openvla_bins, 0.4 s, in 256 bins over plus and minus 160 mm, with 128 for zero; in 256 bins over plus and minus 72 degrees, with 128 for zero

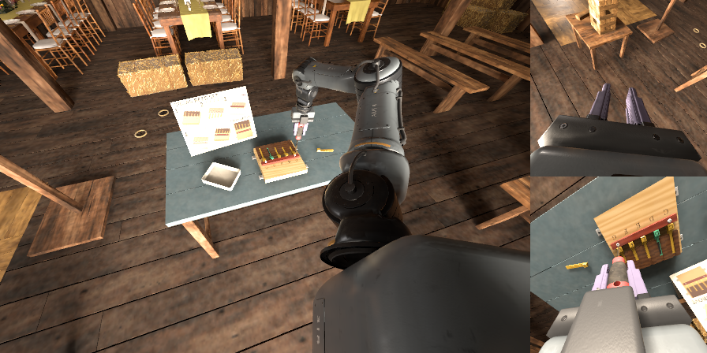R 166 -217 911, 0 60 80, -100 3 -2, 32. L -300 995 64, -71 9 70, 44 -72 54, 30. Head -80 53. Camera 819, 0 -60 -80

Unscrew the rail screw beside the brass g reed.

129 132 135 128 127 126 1 128 128 128 128 128 128 83 128 128
